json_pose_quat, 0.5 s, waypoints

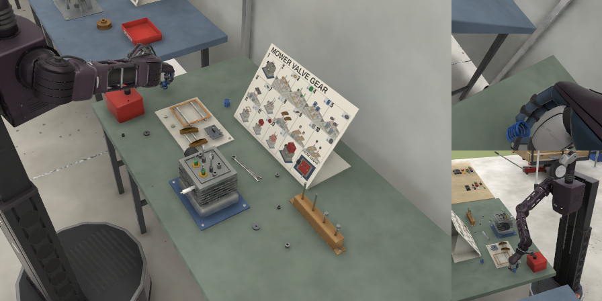R 577 94 48, 0 0 -100, 100 0 0, 16, tips 12 24 105, 21 52 106, 5 53 105, -8 34 49, -18 34 45. Base. Camera -268 -1070 1080, 51 50 -70, 71 -71 1
{"arm": {"position": [0.577, 0.094, 0.048], "rotation": [0.002, 0.706, 0.708, 0.001], "gripper": 0.016, "thumb": [0.012, 0.024, 0.105], "index": [0.021, 0.052, 0.106], "middle": [0.005, 0.053, 0.105], "ring": [-0.008, 0.034, 0.049], "little": [-0.018, 0.034, 0.045]}, "base": [0.000, 0.000, 0.000]}

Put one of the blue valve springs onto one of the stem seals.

{"arm": {"position": [0.578, 0.095, 0.071], "gripper": 0.001, "thumb": [0.013, 0.034, 0.103], "index": [0.019, 0.047, 0.104], "middle": [0.005, 0.049, 0.104], "ring": [-0.008, 0.036, 0.048], "little": [-0.018, 0.034, 0.043]}}
